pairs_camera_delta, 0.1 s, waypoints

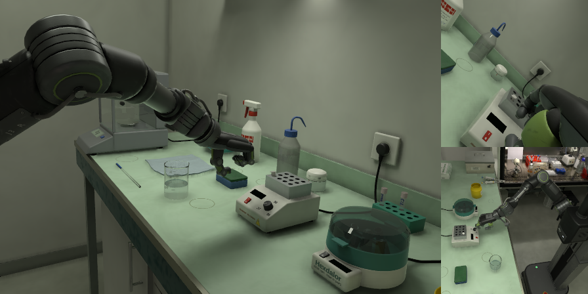R 39 57 886, 18 91 38, 84 -34 42, 17, tips 18 28 97, 20 72 98, 7 50 71, -12 46 63, -26 44 58. Camera 414, 5 -97 -26

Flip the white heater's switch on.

position x=-4 y=+2 z=-2 rotation rx=-0.4 ry=-0.1 rz=+0.3 grip=+1 thumb thumb_x=+0 thumb_y=-1 thumb_z=+0 index index_x=+0 index_y=+0 index_z=+0 middle middle_x=+0 middle_y=+0 middle_z=-1 ring ring_x=+0 ring_y=+1 ring_z=-1 little little_x=+0 little_y=+0 little_z=+0
